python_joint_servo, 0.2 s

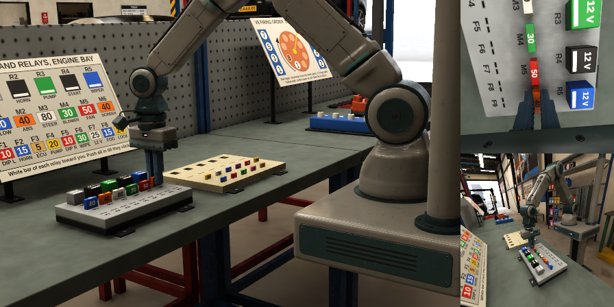R joints -14 38 3 97 -3 46 -71, 574 151 909, -1 0 -100, 100 -2 -1, 8. Torso joints 525. Base. Camera -342 1062 1247, 59 -78 -22, -80 -60 -4
arm.servo_j([-0.246, 0.665, 0.054, 1.690, -0.049, 0.798, -1.232])
arm.gripper.move(0.008)
torso.move(0.525)
base.move(0.000, 0.000, 0.000)

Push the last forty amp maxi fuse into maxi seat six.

arm.servo_j([-0.247, 0.681, 0.054, 1.692, -0.050, 0.780, -1.230])
arm.gripper.move(0.005)
